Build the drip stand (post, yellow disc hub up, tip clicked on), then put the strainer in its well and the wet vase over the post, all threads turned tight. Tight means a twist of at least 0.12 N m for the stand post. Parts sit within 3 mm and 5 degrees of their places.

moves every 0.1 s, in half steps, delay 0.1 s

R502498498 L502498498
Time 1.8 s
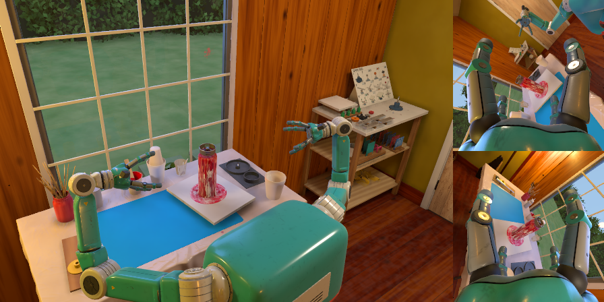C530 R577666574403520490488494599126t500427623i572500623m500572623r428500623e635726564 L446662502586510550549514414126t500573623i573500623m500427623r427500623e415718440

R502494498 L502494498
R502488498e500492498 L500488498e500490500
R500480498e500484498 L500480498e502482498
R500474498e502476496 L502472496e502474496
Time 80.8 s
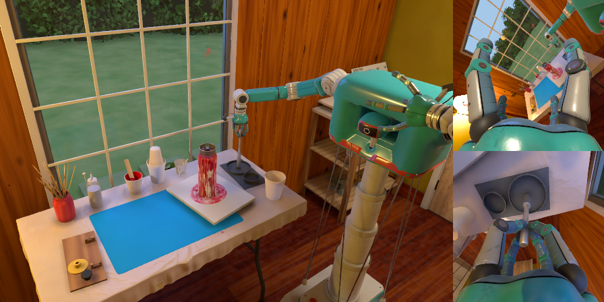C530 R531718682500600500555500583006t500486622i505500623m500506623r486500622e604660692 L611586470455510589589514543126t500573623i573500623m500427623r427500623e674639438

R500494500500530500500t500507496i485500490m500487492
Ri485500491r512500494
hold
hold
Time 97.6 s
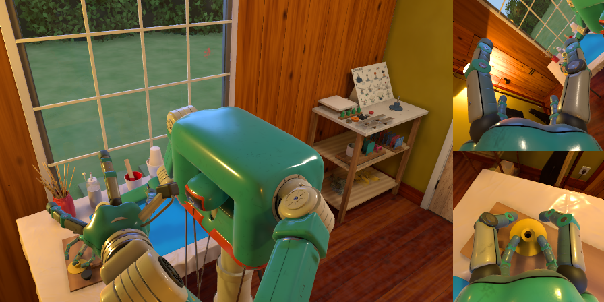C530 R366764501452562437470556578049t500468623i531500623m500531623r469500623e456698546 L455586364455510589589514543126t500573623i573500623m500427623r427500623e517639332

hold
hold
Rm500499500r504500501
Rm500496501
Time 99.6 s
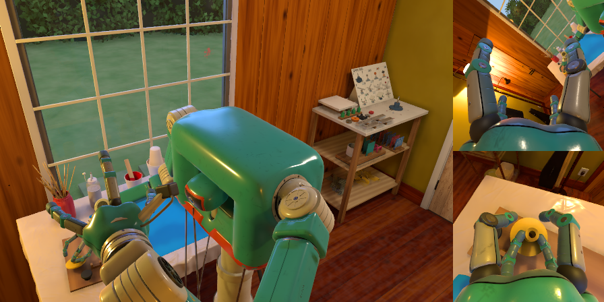C530 R365756501452562438470555578047t500468623i531500623m500529625r484500624e457698549 L454586364455510589589514543126t500573623i573500623m500427623r427500623e517639332

R530444555500528500500
R541450574500536500500
R544452584500540500500
R544452588498542500500
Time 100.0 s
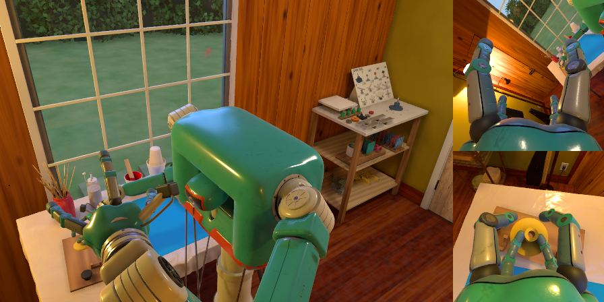C530 R372745515440562450488555583046t500468623i531500623m500528625r483500625e471696557 L455586364455510589589514543126t500573623i573500623m500427623r427500623e517639332

R544454588500544500500
R544454586500542500500
R544454588500542500500
R544454588500542500500
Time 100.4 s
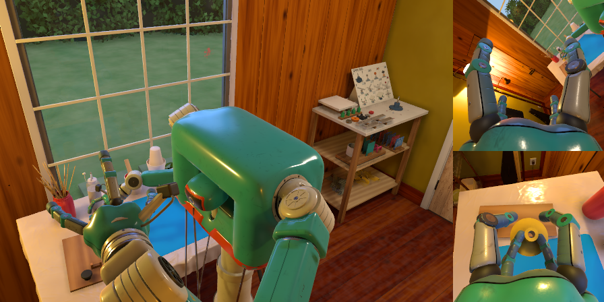C530 R381735535427562471515556582046t500468623i531500623m500528625r483500625e491695555 L455586364455510589589514543126t500573623i573500623m500427623r427500623e517639332

R544454588500544502500
R544454588502544500500
R542454586502542500500
R542454586500542500500
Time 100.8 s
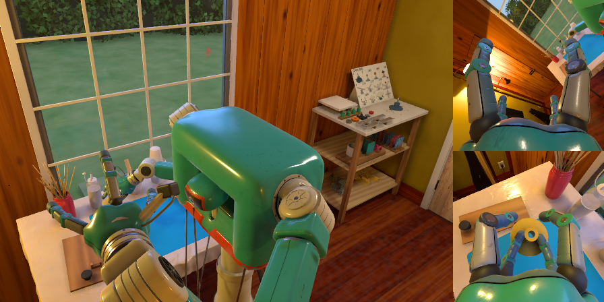C530 R391725555421562497541556572046t500468623i531500623m500528625r483500625e504694547 L455586364455510589589514543126t500573623i573500623m500427623r427500623e517639332

R544456588500542500500
R542454588500542500500e515498481
R542454586502542500500e507500488
R542454586502542500500
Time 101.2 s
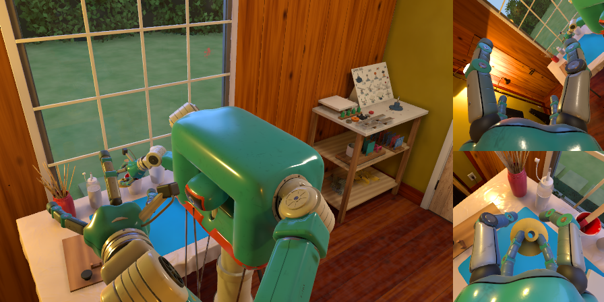C530 R401715575424562522562556556046t500468623i531500623m500528625r483500625e509693541 L455586364455510589589514543126t500573623i573500623m500427623r427500623e517639332

R542454586500542500500
R542454588500542500500
R542454588502542500500
R542454588502542500500
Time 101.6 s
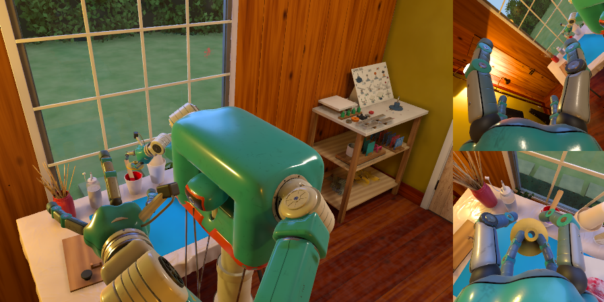C530 R410705595435562544576556533046t500468623i531500623m500528625r483500625e508694541 L455586364455510589589514543126t500573623i573500623m500427623r427500623e517639332

R540454588502542500500e457514516
R540454588500542500500e437520511
R538456586500542500500e431518515
R533462572502536500500e431514513
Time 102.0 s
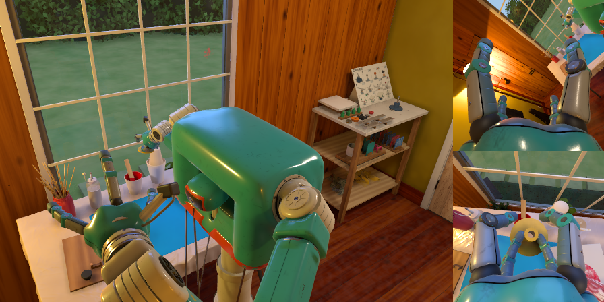C530 R420696615452561563582556508046t500468623i531500623m500528625r483500625e499697544 L455585364455510589589514543126t500573623i573500623m500427623r427500623e517639332

R526472553502526498500e445508512
R515484529500514498500
hold
hold
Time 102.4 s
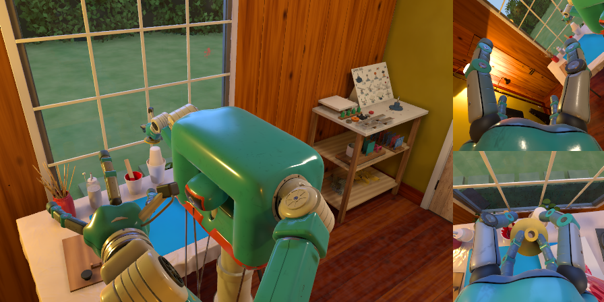C530 R425691625464562570583556494046t500468623i531500623m500528625r483500625e488699547 L455586364455510589589514543126t500573623i573500623m500427623r427500623e517639332

hold
hold
hold
R500498500
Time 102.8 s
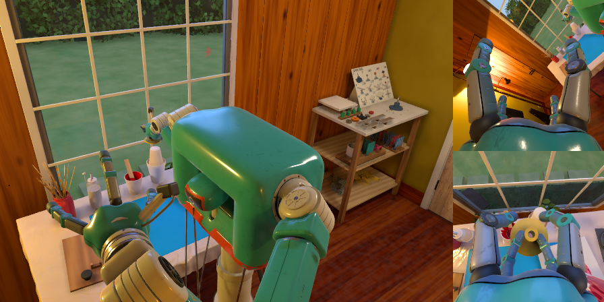C530 R425691625464562570583556494046t500468623i531500623m500528625r483500625e488699547 L455586364455510589589514543126t500573623i573500623m500427623r427500623e517639332

hold
hold
B497500497
R500498500 B488500490
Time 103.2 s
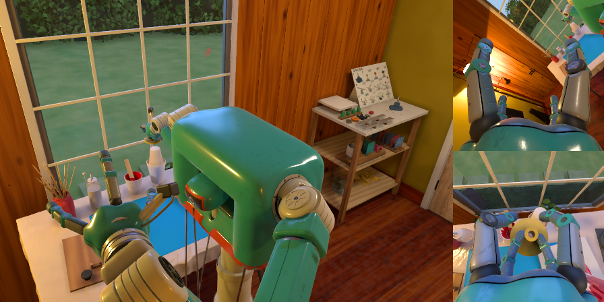C530 R425691625464562570583556494046t500468623i531500623m500528625r483500625e488699547 L455586364455510589589514543126t500573623i573500623m500427623r427500623e517639332

B476501478
R510498506 L512494509 B464501466
B453500458
R506498504 L506496504 B446500450
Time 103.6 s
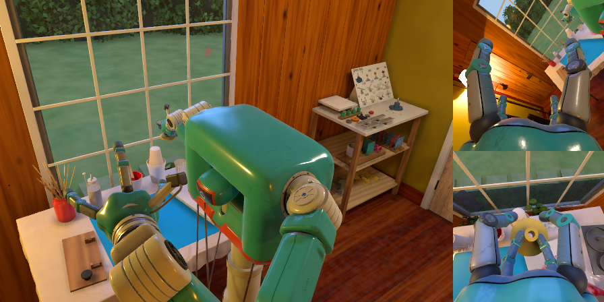C530 R446691636468562572582555489046t500468623i531500623m500528625r483500625e502699553 L459586374461510592592514537126t500573623i573500623m500427623r427500623e519639337

B441500441
R502498500 B440500437
R502498500 L500498500 B441500435
B445500435
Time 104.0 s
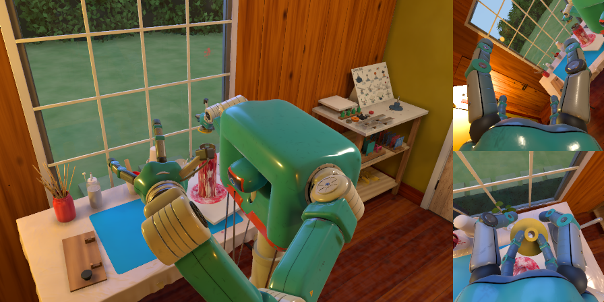C530 R492691657478562575580556478046t500468623i531500623m500528625r483500625e535699566 L471586395473510596596514525126t500573623i573500623m500427623r427500623e525639350

B452499439
B461500446
B473500456
L496500496 B487500471
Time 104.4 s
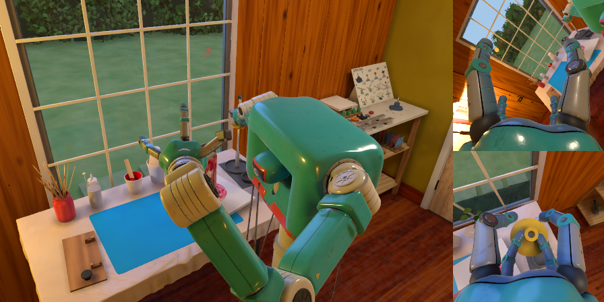C530 R531691670486562577577556469046t500468623i531500623m500528625r483500625e565699575 L480585412485510598598514514126t500573623i573500623m500427623r427500623e529639361

R492498498
R488498495 L492500496
hold
hold
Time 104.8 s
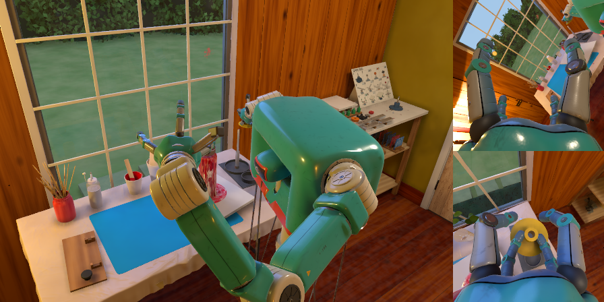C530 R538691671490562578576555466046t500468623i531500623m500528625r483500625e572699576 L477586416488510599599514510126t500573623i573500623m500427623r427500623e526639364

hold
hold
L496500498
hold
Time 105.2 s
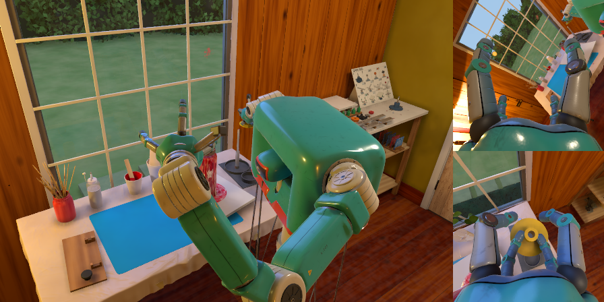C530 R539691671490562578576556466046t500468623i531500623m500528625r483500625e572699576 L478585416488510599598514510126t500573623i573500623m500427623r427500623e526639364

hold
R483530475502486494500 B500500500
R466556452504476490500
R476538461504482492500
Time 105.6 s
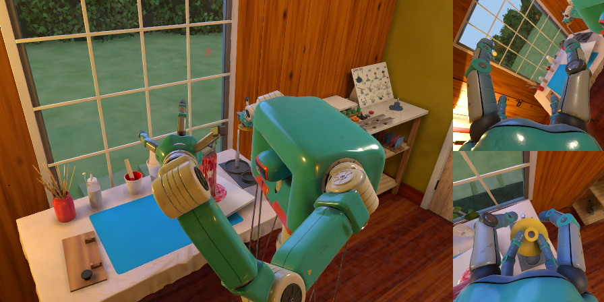C530 R536696667486561578580553472046t500468623i531500623m500528625r483500625e572699573 L478585416488510599598514510126t500573623i573500623m500427623r427500623e526639364

hold
hold
R502500504
hold
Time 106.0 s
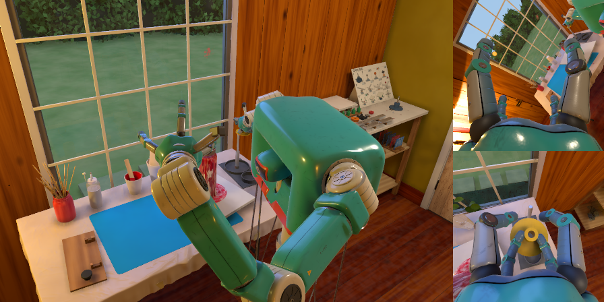C530 R534699664484560578582552477046t500468623i531500623m500528625r483500625e574700566 L478586416488510599599514510126t500573623i573500623m500427623r427500623e526639364

hold
hold
hold
hold
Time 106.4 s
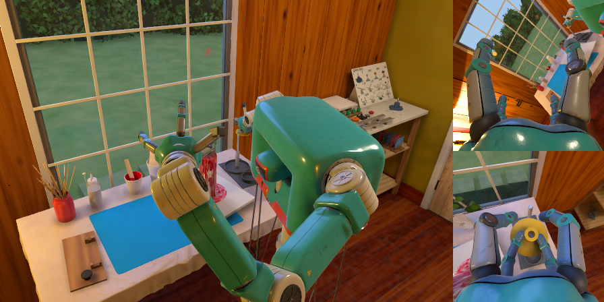C530 R534699664484560578582552477046t500468623i531500623m500528625r483500625e573700566 L478586416488510599599514510126t500573623i573500623m500427623r427500623e526639364

hold
R497498512500500498500
R495500528
R492502540498500496500e494496540
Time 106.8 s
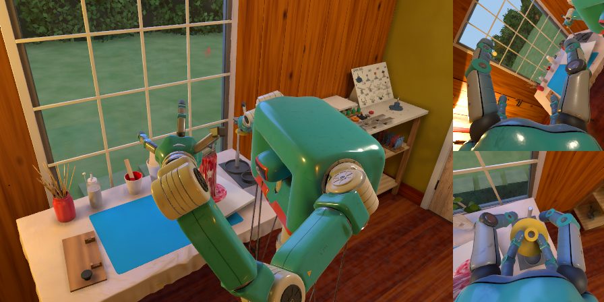C530 R533699666484560578583551477046t500468623i531500623m500528625r483500625e573700567 L478586416488510599599514510126t500573623i573500623m500427623r427500623e526639364

R490502548500500494500e492494546
R490504550500500494500e488494546
R490504550500500494500e484492543
R490504548500500494500e484492539
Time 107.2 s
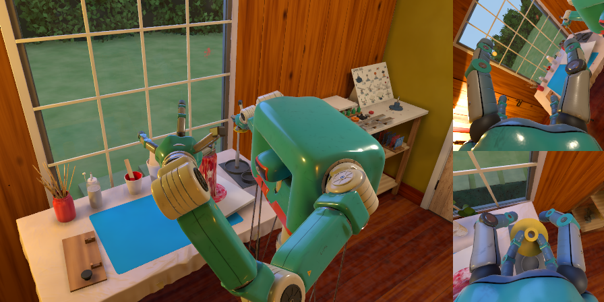C530 R531701676487561578585548477046t500468623i531500623m500528625r483500625e571699576 L478586416488510599599514510126t500573623i573500623m500427623r427500623e526639364

R490506542500500496500e486492533
R495510524500500498500
R500512506
R502512498
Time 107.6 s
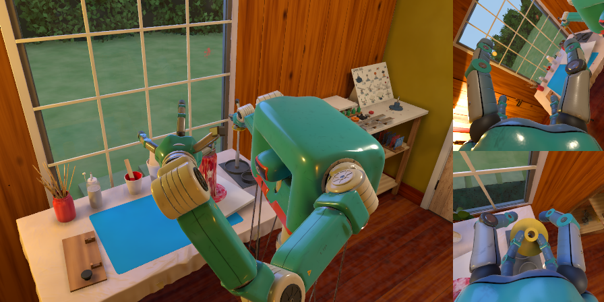C530 R529703684488562578586545477046t500468623i531500623m500528625r483500625e568698583 L478586416488510599599514510126t500573623i573500623m500427623r427500623e526639364

R502512498
R502510500
R500506502
hold
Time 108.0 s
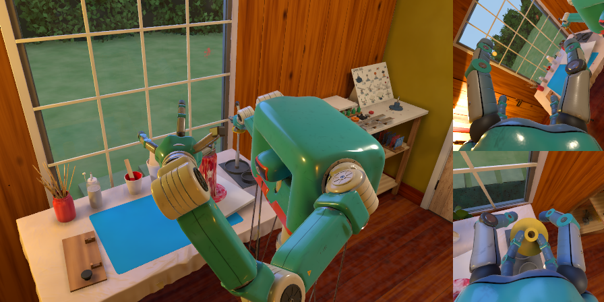C530 R530706684488562578586546477046t500468623i531500623m500528625r483500625e568698582 L478586416488510599599514510126t500573623i573500623m500427623r427500623e526639364

hold
R502498500
hold
hold
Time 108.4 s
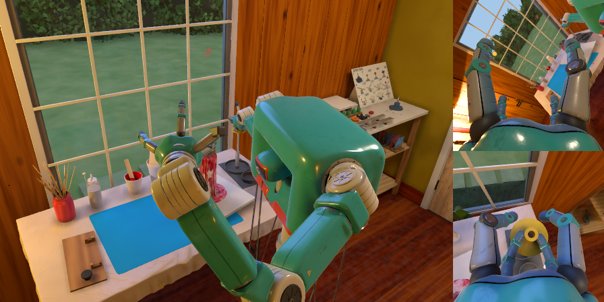C530 R529706684488562578586546477046t500468623i531500623m500528625r483500625e568698582 L478586416488510599599514510126t500573623i573500623m500427623r427500623e526639364

hold
hold
R502498500
hold
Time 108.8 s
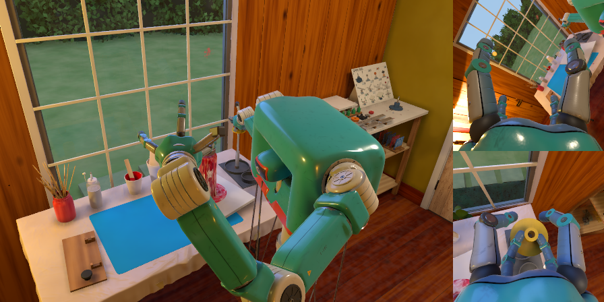C530 R530706684488562578586546477046t500468623i531500623m500528625r483500625e568698582 L478586416488510599599514510126t500573623i573500623m500427623r427500623e526639364

hold
R502512500
R502528500
R502542500
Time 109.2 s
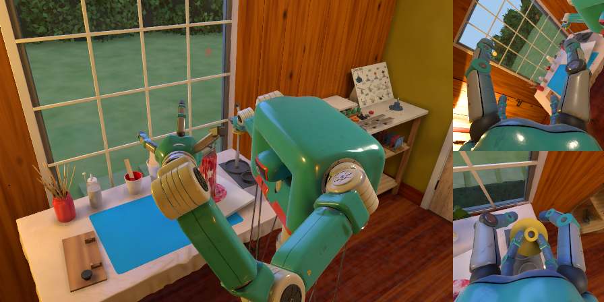C530 R530708684488562578586546477046t500468623i531500623m500528625r483500625e568698581 L478586416488510599599514510126t500573623i573500623m500427623r427500623e526639364

R502550500
R502554500e499506486
R502554500e501504488
R502554500e497504488
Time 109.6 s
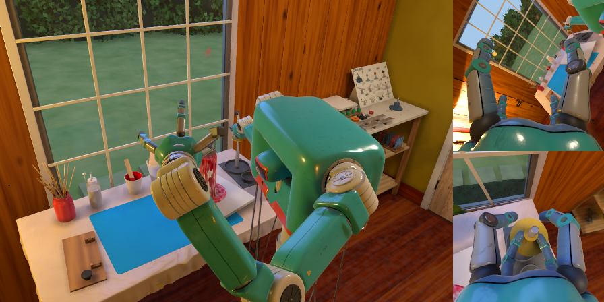C530 R530720684488562578586545477046t500468623i531500623m500527625r482500625e567700578 L478586416488510599599514510126t500573623i573500623m500427623r427500623e526639364

R502556500
R502554500
R502550500
R502542500
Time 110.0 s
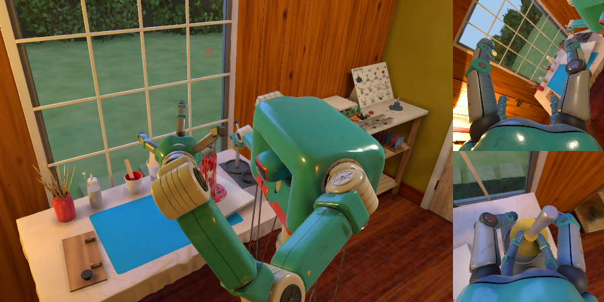C530 R530732684488562578586545477045t500468623i531500623m500527625r482500625e565701575 L478586416488510599599514510126t500573623i573500623m500427623r427500623e526639364

R502530500
R504518500
R504510500
R502504500
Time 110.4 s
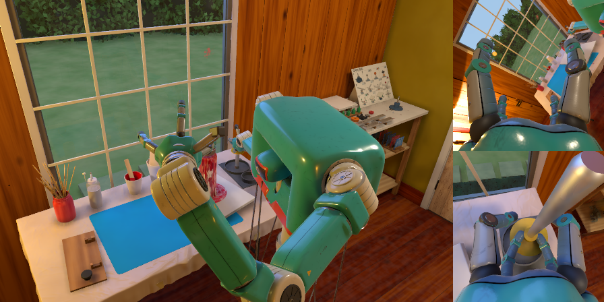C530 R530738683488562578586546477045t500468623i531500623m500527625r482500625e564701575 L478586416488510599599514510126t500573623i573500623m500427623r427500623e526639364

hold
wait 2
Rm500499500r501500500
Rm500499500r501500500
Rt500498500i502500500m500502500r498500500
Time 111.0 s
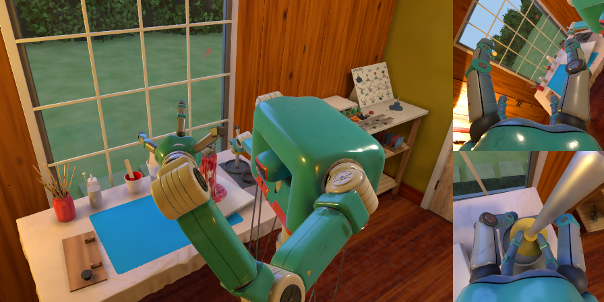C530 R530739683488562578586545477046t500468623i531500623m500527625r482500625e563701575 L478586416488510599599514510126t500573623i573500623m500427623r427500623e526639364

Rt500497500i503500500m500503500r497500500
Rt500495500i505500500m500505500r496500500
Rm500508499r491500499
Rt500499500i501500500m500505499r483500498
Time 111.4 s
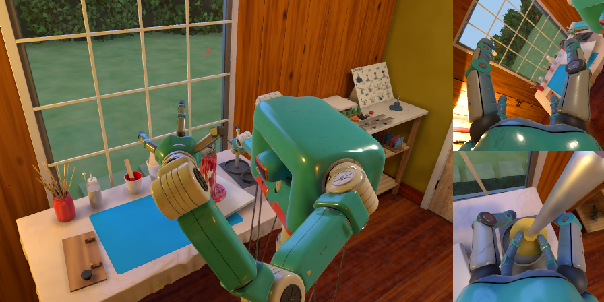C530 R530739683488562578586545477053t500465623i534500623m500531625r479500625e564701575 L478586416488510599599514510126t500573623i573500623m500427623r427500623e526639364

Rt500502501i499500500r484500498
R500496500t500503500m500501499r484500498
R500496500t500502500r486500499
R500494490r488500500
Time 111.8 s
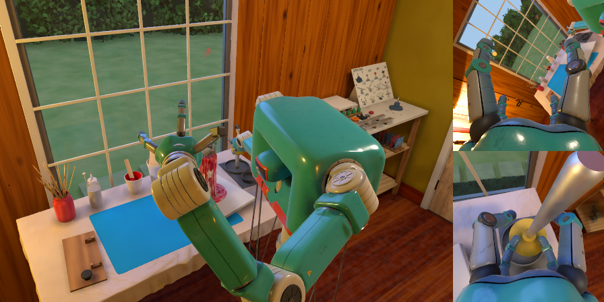C530 R530738684488561578586545477055t500466623i534500623m500534623r469500621e564701575 L478586416488510599599514510126t500573623i573500623m500427623r427500623e526639364

R503488472r489500501
R506480450e518504455
R509474432m500499500r498500501e523504439
R499472432498494492500r506500501e519502445
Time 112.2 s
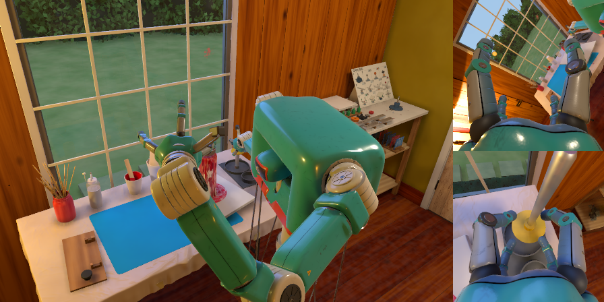C530 R531735676488562578586545477054t500466623i534500623m500534623r458500622e566702569 L478586416488510599599514510126t500573623i573500623m500427623r427500623e526639364

R474470447497482478500r508500501e511500474
R445470477494468462500e503496524
R417474510490454446500e490492580
R403476526489442437500
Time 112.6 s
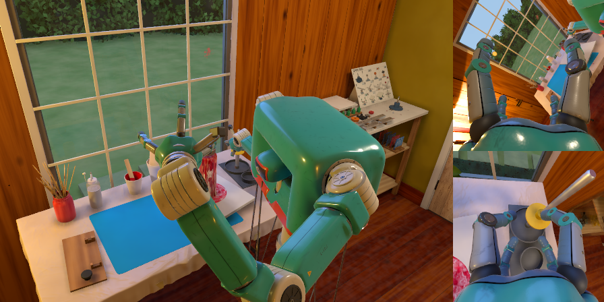C530 R523729667489567574597524493054t500466623i534500623m500533623r465500623e568702564 L478586416488510599599514510126t500573623i573500623m500427623r427500623e526639364

R399476525487438437500
R399476509487436439500
R398478491487432443500
R403480472486432447500e460464578
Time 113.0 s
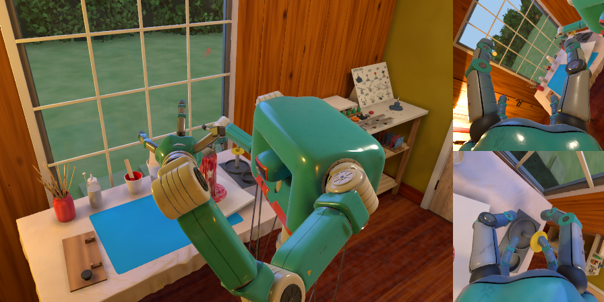C530 R500724670491578562590479539054t500466623i534500623m500533623r466500623e561697589 L478586416488510599599514510126t500573623i573500623m500427623r427500623e526639364

R408482454486432449500e459466566
R415484440486430453500e454470550
R419486432486430457500e450472538
R427488425486430459500e451474530
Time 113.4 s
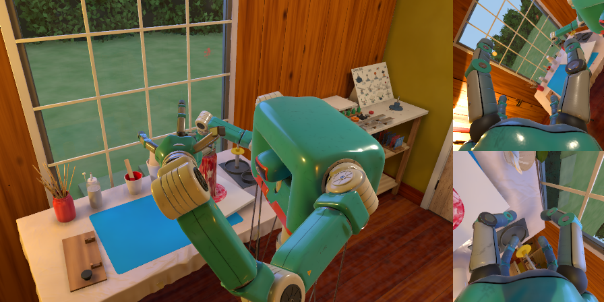C530 R480721659492586550544458579054t500466623i534500623m500533623r466500623e551690603 L478586416488510599599514510126t500573623i573500623m500427623r427500623e526639364

R436490417486430463500e453480524
R444492409485432467500e457484516
R454494404485434469500
R464496400485434473500
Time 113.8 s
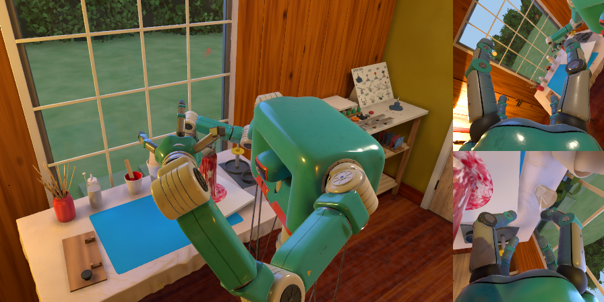C530 R466720639494592538486462591054t500466623i534500623m500533623r466500623e541685608 L478586416488510599599514510126t500573623i573500623m500427623r427500623e526639364

R469498398485434475500
R473498397487434477500
R475500395485434479500
R481502395485434481500
